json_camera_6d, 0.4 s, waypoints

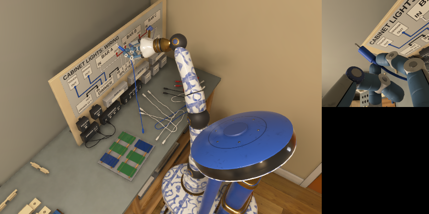R -159 -256 1152, -92 4 39, 31 68 66, 16, tips 0 28 102, 9 5 144, -9 5 144. Base. Camera 1360, 0 -65 -76
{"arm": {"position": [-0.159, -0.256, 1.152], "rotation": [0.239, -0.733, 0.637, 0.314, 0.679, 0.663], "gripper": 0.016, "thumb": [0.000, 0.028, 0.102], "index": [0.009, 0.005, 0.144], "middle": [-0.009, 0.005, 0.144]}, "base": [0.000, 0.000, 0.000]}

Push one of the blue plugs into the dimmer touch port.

{"arm": {"position": [-0.250, -0.164, 1.073], "rotation": [-0.078, -0.743, 0.665, 0.315, 0.615, 0.723], "gripper": 0.001, "thumb": [0.000, 0.028, 0.102], "index": [-0.002, 0.004, 0.139], "middle": [0.002, 0.003, 0.139]}, "base": [0.000, 0.000, 0.000]}
